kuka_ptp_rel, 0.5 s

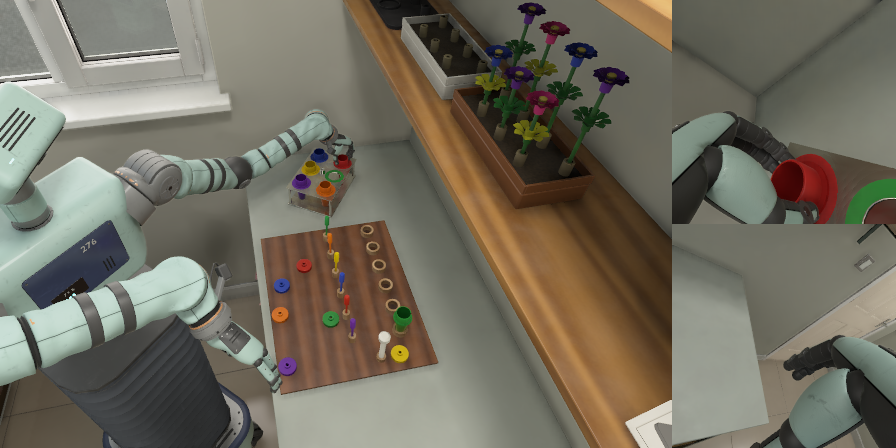R joints 126 34 -99 95 -115 79 -114, 481 38 363, 0 0 -100, 100 0 0, 81, tips 13 -10 103, 18 89 104, 3 90 105. L joints -4 50 67 58 44 -77 22, 141 852 97, -2 1 -100, -34 -94 0, 32, tips 13 -15 104, 17 -59 105, 3 -59 106. Torso joints 339. Base. Camera 782 -175 1096, -37 57 -74, 83 55 1

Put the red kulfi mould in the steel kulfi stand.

L: PTP_REL {A1 0.03, A2 0.26, A3 0.29, A4 1.10, A5 0.40, A6 -1.70, A7 0.87}
L: GRIP(40.5)
L: SET_thumb({thumb_x -0.5, thumb_y 11.6, thumb_z 0.7})
L: SET_index({index_x 0.3, index_y -9.6, index_z 0.7})
L: SET_middle({middle_x -0.2, middle_y -9.5, middle_z 0.8})
